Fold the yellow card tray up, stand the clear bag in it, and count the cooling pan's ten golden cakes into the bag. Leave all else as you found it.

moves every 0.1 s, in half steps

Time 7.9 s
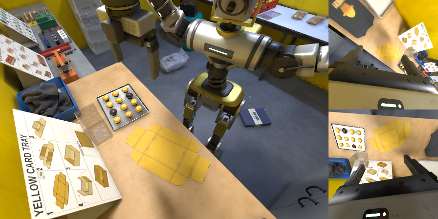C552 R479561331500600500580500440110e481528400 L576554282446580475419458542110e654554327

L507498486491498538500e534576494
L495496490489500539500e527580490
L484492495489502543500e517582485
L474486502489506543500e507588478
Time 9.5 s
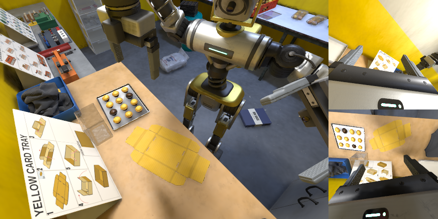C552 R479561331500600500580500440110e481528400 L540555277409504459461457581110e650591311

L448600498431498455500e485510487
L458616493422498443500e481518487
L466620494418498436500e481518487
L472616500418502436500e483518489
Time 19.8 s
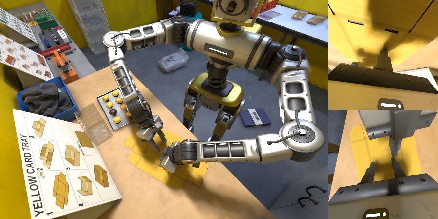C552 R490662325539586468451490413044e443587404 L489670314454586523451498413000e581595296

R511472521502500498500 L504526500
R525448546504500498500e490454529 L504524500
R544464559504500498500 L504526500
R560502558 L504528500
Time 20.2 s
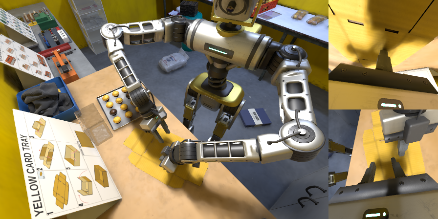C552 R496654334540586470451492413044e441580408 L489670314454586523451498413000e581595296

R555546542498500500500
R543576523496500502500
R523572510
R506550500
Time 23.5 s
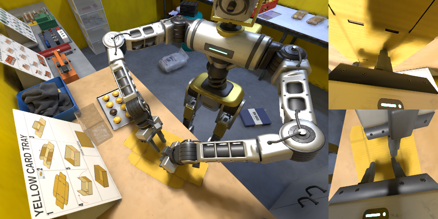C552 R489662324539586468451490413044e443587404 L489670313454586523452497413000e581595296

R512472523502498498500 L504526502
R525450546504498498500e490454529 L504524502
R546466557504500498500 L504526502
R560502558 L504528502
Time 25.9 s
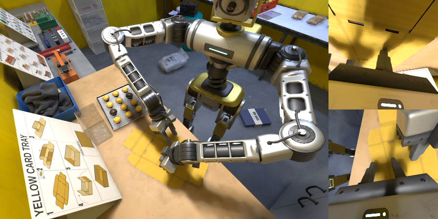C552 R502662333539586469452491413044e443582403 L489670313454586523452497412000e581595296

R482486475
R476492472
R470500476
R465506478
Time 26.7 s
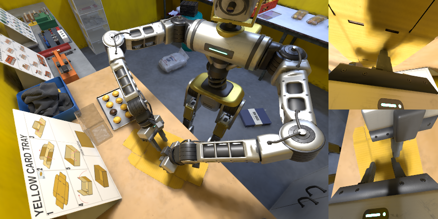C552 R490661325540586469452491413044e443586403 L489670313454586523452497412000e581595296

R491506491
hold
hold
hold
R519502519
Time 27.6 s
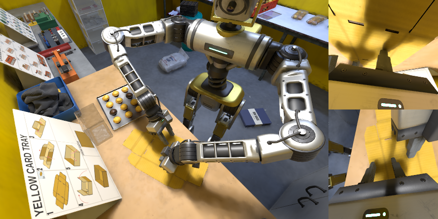C552 R500663335539586468451490413044e443582405 L489670313454586523452497412000e581595296

R534528532
R519530519
R506528506
R498522498
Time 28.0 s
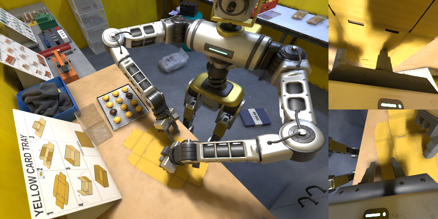C552 R506669340539586468451490413044e443584403 L489670313454586523452497412000e581595296

R496516496500498500500
R495508492
R493510487
R489508483
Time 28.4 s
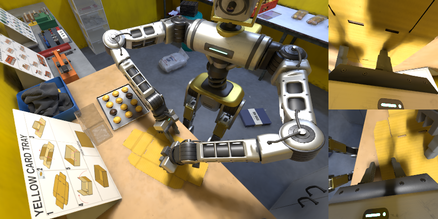C552 R505670340540586470452491413046e443585403 L489670313454586523452497412000e581595296

R487508481
hold
hold
hold
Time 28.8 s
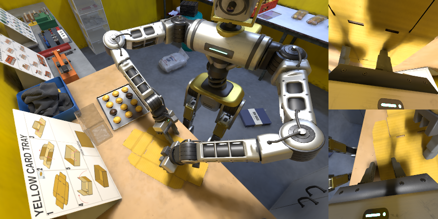C552 R505670339541586470453492412046e443585402 L489670313454586523452497412000e581595296

R491508485
R489508483
R487508481
R489508483498500502500
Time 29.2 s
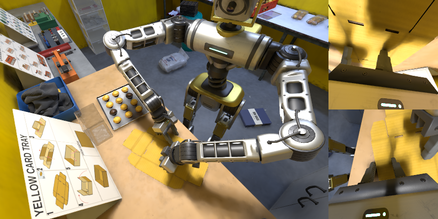C552 R504670337541586470453492412046e444586402 L489670313454586523452497412000e581595296

hold
R491506487
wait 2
R491502487
R491496487
R491490487
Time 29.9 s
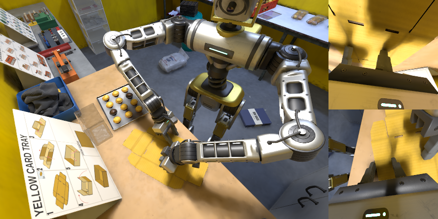C552 R504670337541587471453492412046e444586402 L489670313454586523452497412000e581595296

R489484485
R489478483
R489474479
R486472475
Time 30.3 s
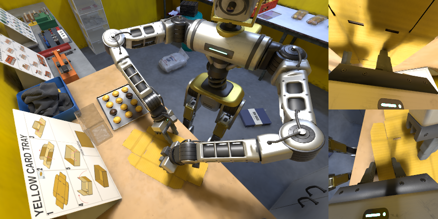C552 R504666337540587471453493412046e443584403 L489670313454586522452497412000e581595296

R484470471e500482502
R486476473e500486500
R486482475e502494496
R482488475e502498496
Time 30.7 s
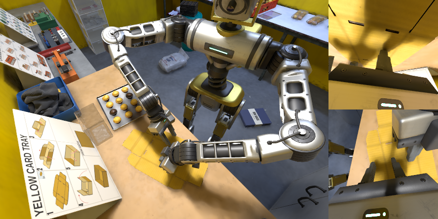C552 R501661331540586469452491413044e444581403 L489670313454586523452497412000e581595296

R476492472
R470498476
R465504480
R465508482
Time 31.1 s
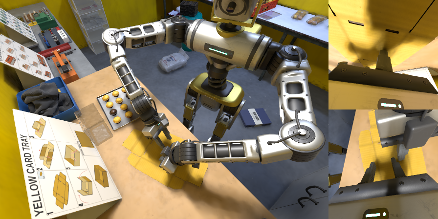C552 R494660326540586469453490413044e444583403 L489670313454586523452497412000e581595296

R471510482
R475510484
R481510487
hold
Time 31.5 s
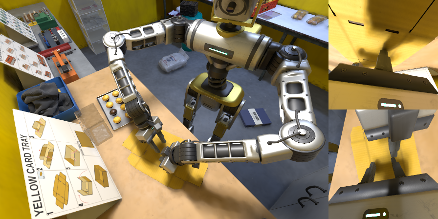C552 R489662323540586469452491413044e444586402 L489670313454586523452497412000e581595296

hold
R498502498
hold
R502502502
R522504526500498500500
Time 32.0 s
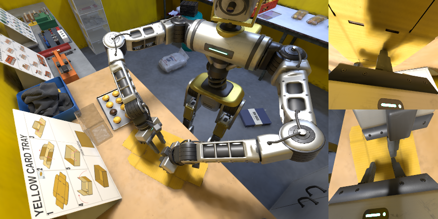C552 R489662323540586469452491413044e444586402 L489670313454586523452497412000e581595296

R543508549
R556514558
R556520558e500482502
R543528543e502490494
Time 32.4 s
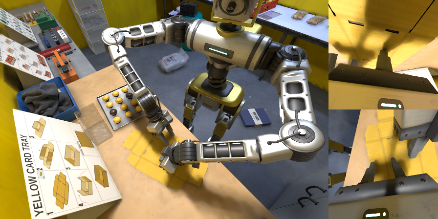C552 R500664335540586469453490412044e443583404 L489670313454586523452497412000e581595296

R526534526e505504488
R511530509
R500522498
R495512492
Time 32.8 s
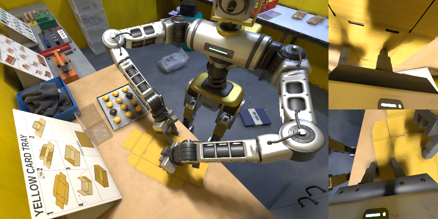C552 R504670338540586469453490412045e444584402 L489670313454586523452497412000e581595296

R493508487
R489508483
R487506481
R489506483
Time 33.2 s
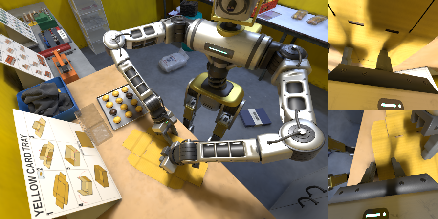C552 R504670337541586471454492412046e444585402 L489670313453586522452497412000e581595296

hold
R493502487
R493496487
R493490487
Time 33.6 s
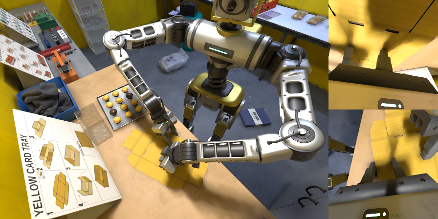C552 R504670337541587471454492412046e444585402 L489670313453586522452497412000e581595296

R491484485
R491478483
R489474481
R486472477
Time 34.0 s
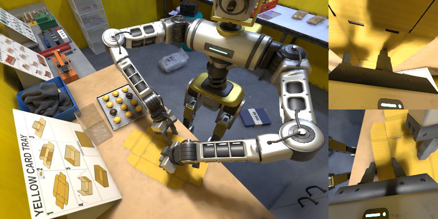C552 R503666337540587471454492412046e443583403 L489670313453586522452497412000e581595296

R484472471
R482474467
R478478462
R473486458
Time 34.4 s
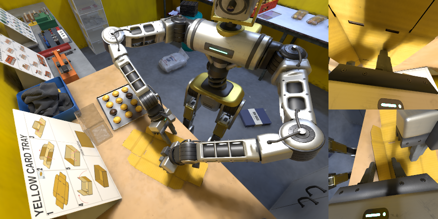C552 R501660333541587471454492412046e443582403 L489670313453586522452497412000e581595296

R469494460
R464500467
R460506473
R459508477
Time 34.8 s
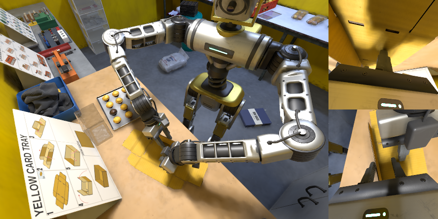C552 R495660327540586470453491412045e444584402 L489670313453586522452497412000e581595296

R463508477
R469510480
R475510484
hold
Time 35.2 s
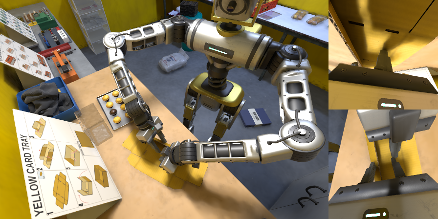C552 R490662323540586470453491412045e443587402 L489670313453586523452497412000e581595296

R490504493
hold
hold
R493496510502498500500 L504526502
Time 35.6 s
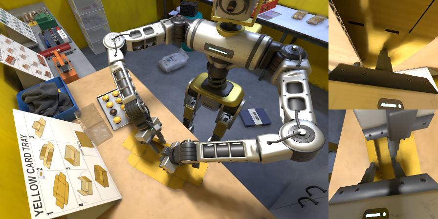C552 R489662323540586470453491412045e444587402 L489670313453586523452497412000e581595296

R492490524504498498500
R496492530504500496500e491486521 L502524500e492510503
R500502528504500496500 Le494516504
R498522524506500496500 L502522500
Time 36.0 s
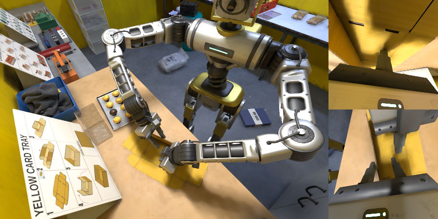C552 R489660329542586472454494412045e442585406 L489670313454586523452498413000e580596296

R495540520508500497500 L502520500
R491544507506500498500
R492538497506500498500
R494528494504500498500 L502518500
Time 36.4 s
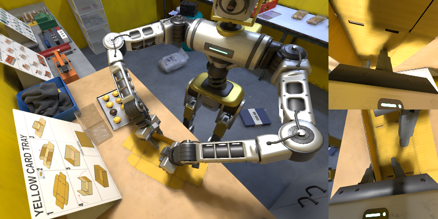C552 R488668332544587477453500411045e442590406 L489670313455586523451498413000e581596296

R496518494504500496500 L500516498
R496516496 L493500485498498498500
R496520496 L480482469496496500500
R498526498 L456476443492496503500
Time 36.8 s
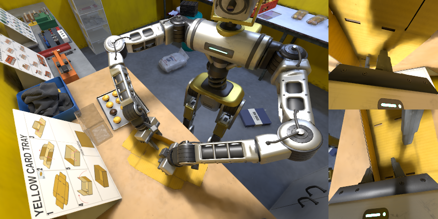C552 R487670331545586477454501411043e442592405 L487668310455586521453497412000e579595296

R498532500 L439486426487498507500
L437506426485500507500
L446518436488500505500
L467514462
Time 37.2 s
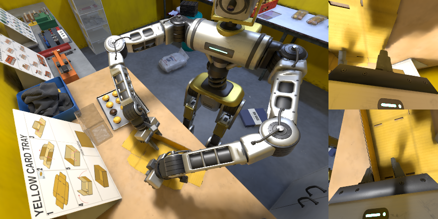C552 R487670331545586476453500411043e442592405 L475668296450586513454487412000e569599301

hold
hold
hold
R500532500506500500500
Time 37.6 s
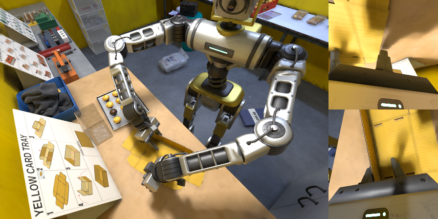C552 R487670331545586476454500411043e442592405 L473668294450586512454486412000e568600302

hold
L498506494
L497508492
hold
